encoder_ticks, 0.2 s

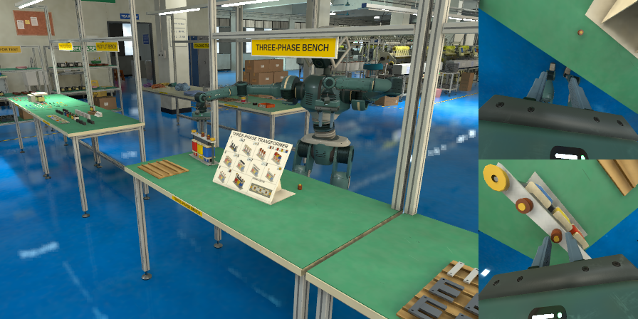R joints 67 88 -73 64 -88 84 124, 344 -679 990, -1 0 -100, 52 -85 0, 29. L joints 107 36 -93 106 -75 93 -110, 421 123 1124, 0 0 -100, 0 -100 0, 43. Torso joints 460. Base. Camera 2178 599 1506, -83 -46 -30, -48 88 0
2808,3046,1217,2773,1045,3008,3462,29,3270,2462,987,3259,1197,3106,798,43,460,0,0,2048

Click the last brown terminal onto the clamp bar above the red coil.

2808,3046,1217,2774,1044,3007,3463,32,3269,2462,987,3259,1196,3106,798,43,460,0,0,2048
